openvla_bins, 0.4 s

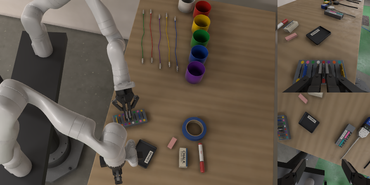R -83 278 1235, -1 44 90, 16 88 -44, 85. L -51 92 1515, 15 93 34, -97 21 -15, 6. Camera 1450, 4 -47 -88

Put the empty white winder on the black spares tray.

128 128 128 128 128 128 255 128 131 134 128 128 128 24
